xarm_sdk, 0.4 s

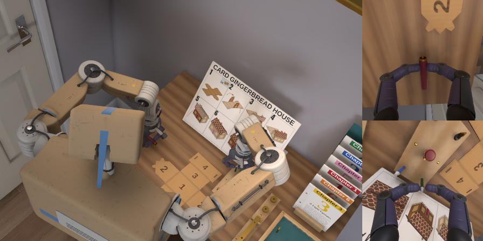R 448 -288 57, 0 0 -100, -37 93 0, 9, tips 0 -13 130, 0 13 131. L 395 54 30, -1 -11 -99, -96 29 -3, 9, tips 0 14 129, 0 -11 130. Base. Camera -429 -382 1628, 51 20 -84, 47 -88 8
right.set_servo_cartesian([447.7, -287.5, 56.5, 179.8, 0.2, -158.4])
right.set_gripper_position(64)
right.move_thumb(0.0, -13.4, 129.7)
right.move_index(0.0, 12.6, 130.6)
left.set_servo_cartesian([395.1, 54.4, 29.8, -178.5, -6.1, -107.0])
left.set_gripper_position(58)
left.move_thumb(0.0, 14.4, 129.0)
left.move_index(0.0, -10.9, 129.6)
base.move(0.0, 0.0, 0.0)

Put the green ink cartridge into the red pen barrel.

right.set_servo_cartesian([447.7, -287.4, 56.6, 179.9, 0.1, -158.4])
right.set_gripper_position(0)
right.move_thumb(0.0, -9.9, 129.7)
right.move_index(0.0, 6.3, 130.7)
left.set_servo_cartesian([396.0, 27.0, 61.8, -176.0, -22.4, -103.9])
left.set_gripper_position(0)
left.move_thumb(0.0, 1.1, 121.0)
left.move_index(0.0, 10.0, 115.9)
base.move(0.1, 0.1, 0.0)
